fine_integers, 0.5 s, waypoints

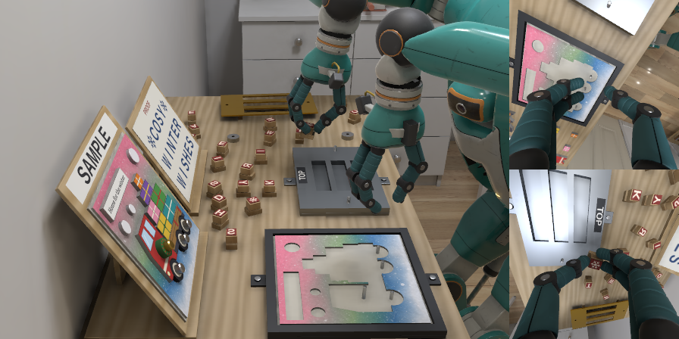R 462 0 941, 20 -4 -98, 98 -3 20, 11, tips 0 -15 145, 12 11 145, -12 16 146. L 434 285 954, 0 0 -100, -98 -19 0, 29, tips 0 23 146, 12 -22 146, -12 -22 146. Base. Camera 759 965 1408, -17 -86 -49, -98 20 -1
46207,5,94095,21353,20644,1691,1118,0,-1480,14479,1152,1087,14513,-1151,1609,14638,43409,28539,95380,-24250,19958,-87,2869,0,2338,14557,1152,-2241,14644,-1152,-2241,14644,0,0,0

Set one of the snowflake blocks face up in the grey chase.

44474,3750,90870,19300,22228,1650,1205,0,-1483,14469,1151,1340,14627,-1151,1275,14553,43408,28542,95395,-24253,19959,-99,2917,0,2372,14509,1152,-2232,14609,-1151,-2232,14609,-6,0,-2
